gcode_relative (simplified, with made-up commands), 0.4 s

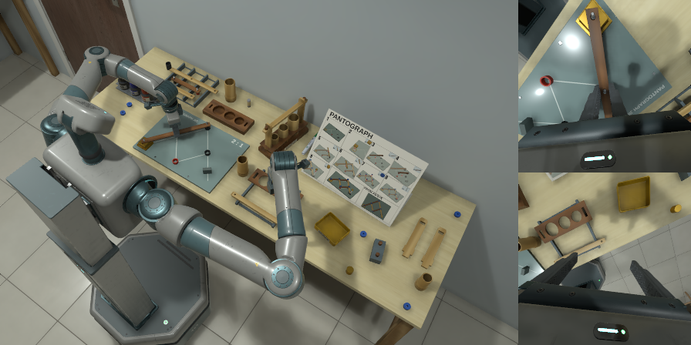R 389 -463 204, 0 0 -100, -50 -87 0, 128. L 477 159 42, 2 4 -100, 54 84 4, 21. Base. Camera -244 -871 1534, 44 34 -83, 62 -78 0

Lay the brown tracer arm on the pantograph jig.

T2 G91 G1 X-0.1 Y0.5 Z-0.2 A-0.2 B0.4 C-0.1 S35.7
